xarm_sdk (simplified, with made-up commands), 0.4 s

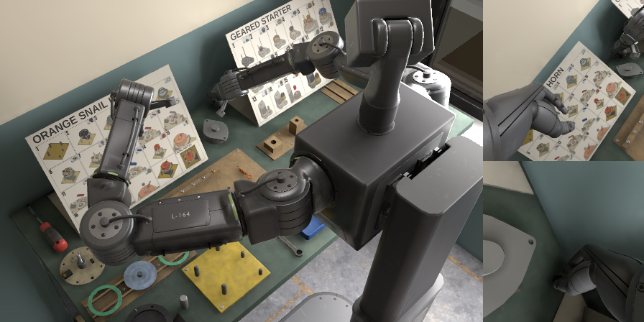R 682 -129 17, 7 -33 -94, 98 19 0, 0, tips 12 30 105, 13 48 106, 6 37 57, -8 33 51, -18 33 46. L 533 240 272, 0 0 -100, -97 26 0, 8, tips 13 -25 105, 13 -54 105, 6 -37 62, -8 -33 56, -18 -33 50. Base. Camera -320 649 1164, 51 -44 -74, -66 -75 -1
right.set_servo_cartesian([681.7, -128.7, 16.6, 179.8, 19.6, 100.9])
right.set_gripper_position(0)
right.move_thumb(12.3, 30.1, 104.8)
right.move_index(13.3, 47.7, 106.0)
right.move_middle(5.6, 36.6, 56.8)
right.move_ring(-8.4, 33.4, 51.0)
right.move_little(-17.8, 33.0, 45.7)
left.set_servo_cartesian([532.8, 240.2, 271.7, -179.8, 0.0, -105.0])
left.set_gripper_position(80)
left.move_thumb(12.7, -25.1, 104.9)
left.move_index(12.6, -53.8, 105.4)
left.move_middle(5.7, -36.9, 62.4)
left.move_ring(-8.0, -33.4, 55.9)
left.move_little(-18.1, -33.0, 49.9)
base.move(0.0, 0.0, 0.0)

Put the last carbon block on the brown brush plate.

right.set_servo_cartesian([681.2, -128.9, 53.2, 179.8, 19.6, 100.9])
right.move_thumb(13.7, 42.4, 100.8)
right.move_index(15.3, 35.6, 101.8)
right.move_middle(5.6, 36.6, 54.1)
right.move_ring(-8.4, 33.3, 48.7)
right.move_little(-17.9, 34.0, 43.3)
left.set_servo_cartesian([533.2, 240.0, 271.6, -179.9, 0.0, -105.0])
left.set_gripper_position(78)
left.move_thumb(12.6, -25.2, 104.9)
left.move_index(12.2, -53.6, 105.4)
left.move_middle(5.7, -36.9, 62.5)
left.move_ring(-8.0, -33.3, 55.9)
left.move_little(-17.8, -33.1, 49.0)
base.move(0.2, 0.1, 0.0)
